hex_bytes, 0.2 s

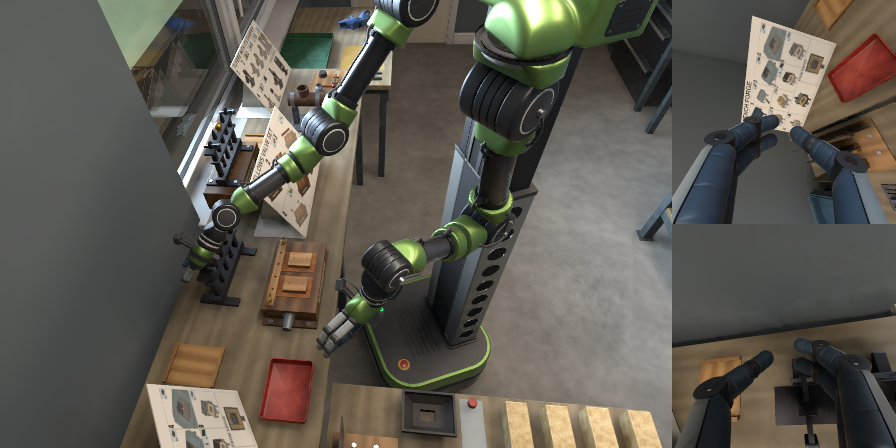R -495 1022 698, -62 78 4, 14 6 99, 22, tips 0 -20 145, 12 19 147, -12 19 147. L -69 876 390, -67 55 -49, 40 83 39, 12, tips 0 15 146, 12 -14 147, -12 -14 147. Base. Camera 1214, -5 77 64, 100 6 0

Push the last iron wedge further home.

7E98047EC800800800D28800800800800800800800800800800800800800800800E72800800800800800800800800800800800800
